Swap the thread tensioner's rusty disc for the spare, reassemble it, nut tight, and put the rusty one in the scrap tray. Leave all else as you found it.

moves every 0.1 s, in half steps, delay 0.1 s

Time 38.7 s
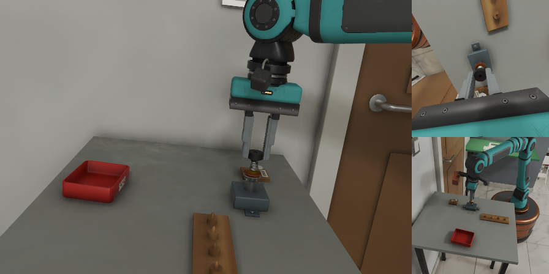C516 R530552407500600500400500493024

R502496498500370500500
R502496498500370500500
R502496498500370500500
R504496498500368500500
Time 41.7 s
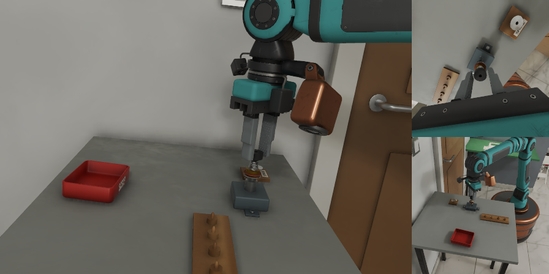C516 R530552407500600500576500566033

R502498498500620500500
R502498498502630500500
R502498498502632500500
R502496498500632500500
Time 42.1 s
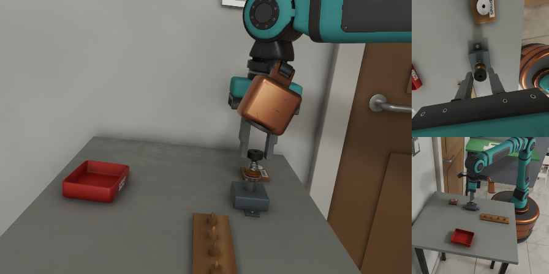C516 R530552407500600500600500497033

R502496498500630500500
R504496500500630502500
R502496498502630502500
R502496498502630500500
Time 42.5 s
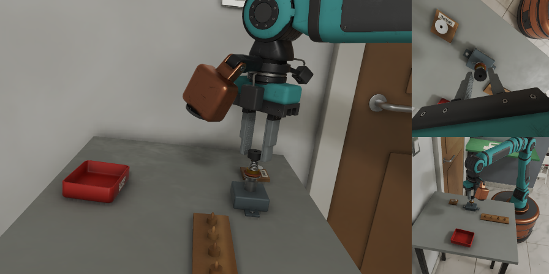C516 R530552407500600500557500418033

R502498498502630500500
R502498498500630500500
R504496498502632502500
R502496498502632500500
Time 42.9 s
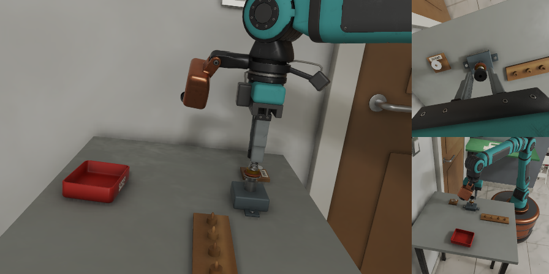C516 R530552407500600500477500403033

R502496498502630500500
R502498500500630500500
R502498500500630500500
R502496498500630500500
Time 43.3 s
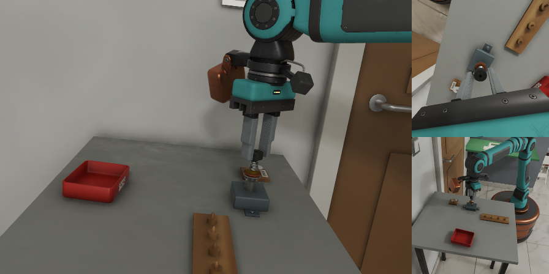C516 R530552407500600500412500452033

R502496498502630500500
R502496498502630500500
R502496498502630500500
R502498498500630500500
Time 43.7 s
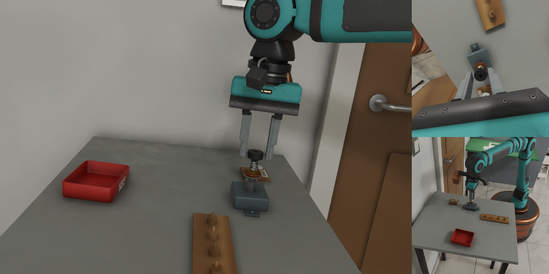C516 R530552407500600500403500523033

R502498498500632500500
R502498500500632500500
R502496500500630500500
R502496498500630500500
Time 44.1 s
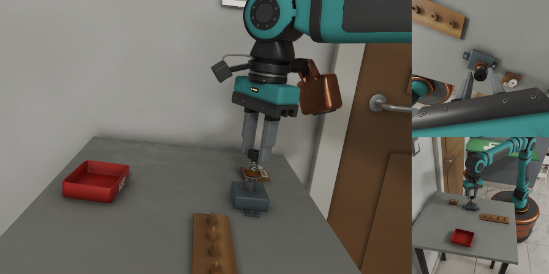C516 R530552407500600500452500588033

R504496498500630500500
R502496498500624500500
R502496500498584500500
R502498498498540500500
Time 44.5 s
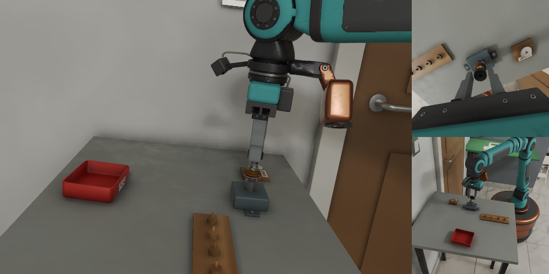C516 R530552407500600500535500594033

hold
R502496498500500500467
R502496498
hold
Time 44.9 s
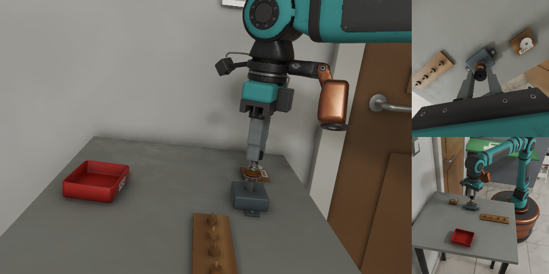C516 R530552407500600500539500592026

hold
R502496500500492500500
R502496500500456500500
R502496500500416500500
R502496498500388500500
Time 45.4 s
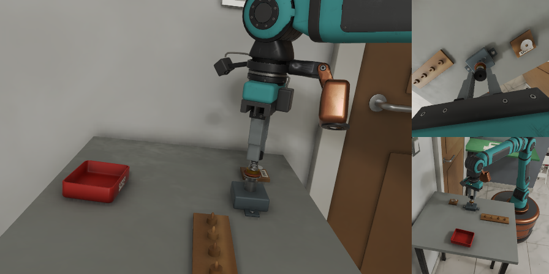C516 R530552407500600500531500595026

R502496498500380500500
R502496498500378500500
R502496498500378500500
R502496498500378500500
